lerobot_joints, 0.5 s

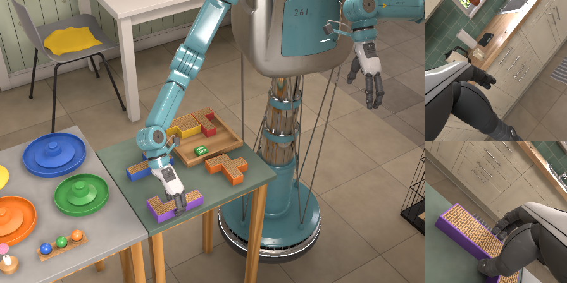R joints 9 31 23 49 62 -52 -70, 378 -532 32, 0 -1 -100, 97 24 0, 49, tips 15 15 125, 21 80 125, 4 79 126. L joints 85 9 -79 98 47 -97 82, 472 -28 413, 0 0 -100, -100 0 0, 96, tips 15 12 123, 21 -106 124, 4 -106 125. Torso joints 509. Base. Camera 1440 -773 1237, -71 24 -66, 31 95 1
{"right_j1.pos": 8.6, "right_j2.pos": 30.5, "right_j3.pos": 22.8, "right_j4.pos": 49.3, "right_j5.pos": 62.3, "right_j6.pos": -52.5, "right_j7.pos": -70.1, "right_grip.pos": 51, "right_thumb_x.pos": 15.2, "right_thumb_y.pos": 15.2, "right_thumb_z.pos": 124.6, "right_index_x.pos": 21.0, "right_index_y.pos": 79.6, "right_index_z.pos": 125.3, "right_middle_x.pos": 4.1, "right_middle_y.pos": 79.5, "right_middle_z.pos": 125.7, "left_j1.pos": 84.6, "left_j2.pos": 9.1, "left_j3.pos": -79.3, "left_j4.pos": 98.0, "left_j5.pos": 47.5, "left_j6.pos": -97.0, "left_j7.pos": 82.0, "left_grip.pos": 100, "left_thumb_x.pos": 15.2, "left_thumb_y.pos": 12.0, "left_thumb_z.pos": 123.1, "left_index_x.pos": 21.2, "left_index_y.pos": -105.7, "left_index_z.pos": 124.2, "left_middle_x.pos": 4.1, "left_middle_y.pos": -106.2, "left_middle_z.pos": 125.3, "t1.pos": 509.0, "forward.pos": 0.0, "left.pos": 0.0, "turn_left.pos": 0.0}

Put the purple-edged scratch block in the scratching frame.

{"right_j1.pos": 8.6, "right_j2.pos": 30.5, "right_j3.pos": 22.8, "right_j4.pos": 49.3, "right_j5.pos": 62.3, "right_j6.pos": -52.5, "right_j7.pos": -70.1, "right_grip.pos": 20, "right_thumb_x.pos": 17.4, "right_thumb_y.pos": 39.0, "right_thumb_z.pos": 122.2, "right_index_x.pos": 21.2, "right_index_y.pos": 63.5, "right_index_z.pos": 125.2, "right_middle_x.pos": 4.1, "right_middle_y.pos": 63.8, "right_middle_z.pos": 125.0, "left_j1.pos": 84.6, "left_j2.pos": 9.1, "left_j3.pos": -79.3, "left_j4.pos": 98.0, "left_j5.pos": 47.5, "left_j6.pos": -97.0, "left_j7.pos": 82.0, "left_grip.pos": 100, "left_thumb_x.pos": 15.2, "left_thumb_y.pos": 12.0, "left_thumb_z.pos": 123.1, "left_index_x.pos": 21.2, "left_index_y.pos": -105.7, "left_index_z.pos": 124.2, "left_middle_x.pos": 4.1, "left_middle_y.pos": -106.2, "left_middle_z.pos": 125.3, "t1.pos": 509.0, "forward.pos": 0.1, "left.pos": 0.1, "turn_left.pos": 0.0}
